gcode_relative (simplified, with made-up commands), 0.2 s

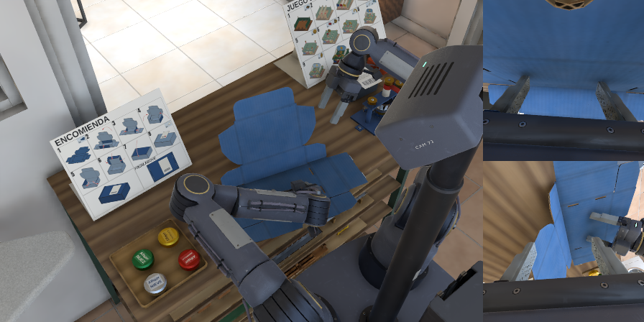R 476 -294 181, -1 45 -89, -93 32 17, 75. L 417 -113 18, 73 -29 -62, 36 93 0, 90. Base. Camera -222 480 1150, 55 -36 -76, -59 -81 -3

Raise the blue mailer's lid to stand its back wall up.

T1 G91 G1 X-28.1 Y3.7 Z-8.1 A-0.6 B-1.1 C0.8 S74.8
T2 G91 G1 X-4.6 Y2.1 Z8.3 A0.1 B5.7 C-0.1 S76.9
